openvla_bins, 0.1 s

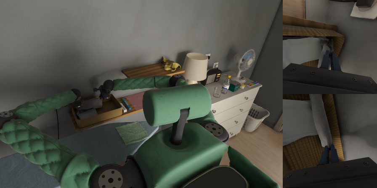R -337 28 1512, -46 44 77, -39 -88 27, 7. L -498 82 1437, -20 37 91, -39 -88 27, 8. Base. Camera 975, 4 -85 -53

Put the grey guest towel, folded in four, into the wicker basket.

129 129 127 128 128 128 15 129 129 127 128 128 128 12 128 128 128
